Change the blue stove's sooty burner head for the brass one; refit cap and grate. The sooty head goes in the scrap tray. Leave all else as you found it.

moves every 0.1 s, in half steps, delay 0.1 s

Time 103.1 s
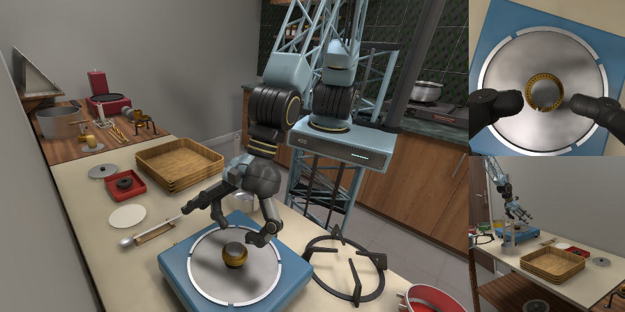C528 R498599341475591466418498557046t500464658i530620661m500533661r470620660e561447423

Rt500494507i500498502m500507506r500497503
Rt500478517i500486510m500524516r500485511
Rt500460519i500474517m500544518r500474517
Rt500452511i500472516m500547510r500473516
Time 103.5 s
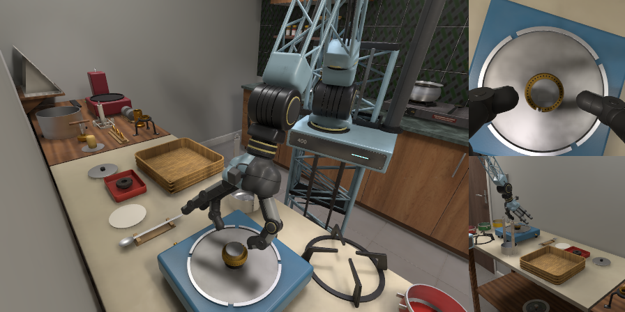C528 R498599341475591466418498557061t500458665i530620661m500542668r470619661e561447423

Rt500468504i500480511m500532502r500480511
Rt500483499r500489505
Rt500491498i500496502m500505499
hold
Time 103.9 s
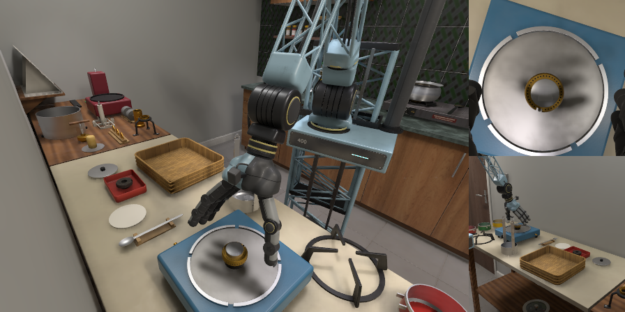C528 R499599341475591466418498557152t500413677i530592678m500589678r470592677e561447423

R504500501t500501499i500497500m500498500r500498500
R520500501500496500500t500507499i500494500m500494500r500495500
R541500500500492498500t500510500i500492500m500491500r500492500
R568500501502486499500t500510500i500491500m500490500r500490500
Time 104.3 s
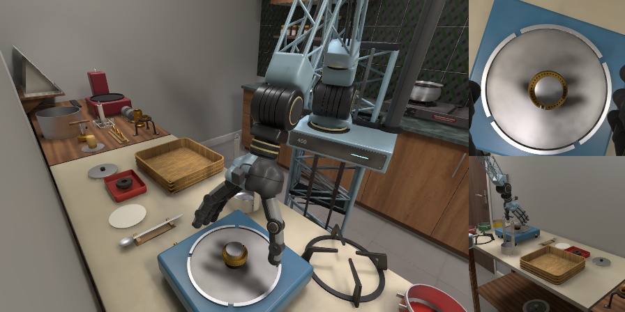C528 R501599341475591466417498555148t500414676i530586679m500586678r470587678e561447423

R586500501502482499500t500509500i500490500m500490500r500490500
R599502500502480499500t500507500i500490500m500490500r500490500
R603504499503480497500t500506500i500490500m500490500r500490500
R603506499503480497500t500505500i500490500m500489500r500489500
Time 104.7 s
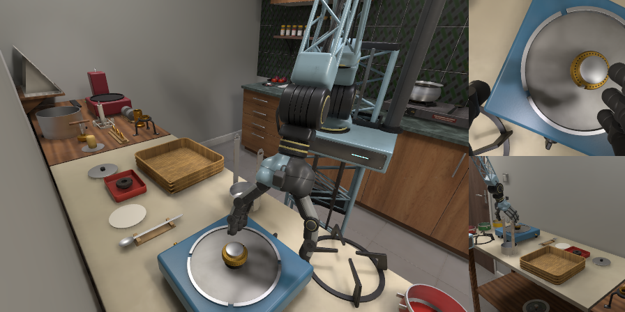C528 R520599341481592465410498544126t500424677i530574679m500573678r470574678e567444426

R601508501503480497500t500506499i500489500m500489500r500489500
R601510501503478497500t500506499i500489500m500489500r500489500
R603514501505478497500t500507499i500489500m500489500r500489500
R603516499505478497500t500508500i500489500m500490500r500490500
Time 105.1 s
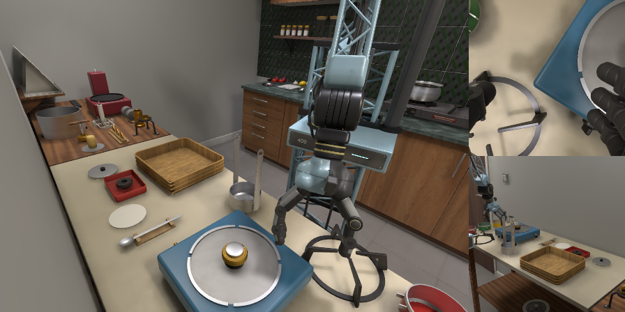C528 R542601341488593464405499530106t500431676i530561679m500560678r470561678e573442428

R603518499503478497500t500509500i500496500m500495500r500495500
R595520499503480497500t500510500i500496500m500497500r500496500
R584524501503482497500t500510500
R556528500502486499500t500503500i500496500m500496500r500496500
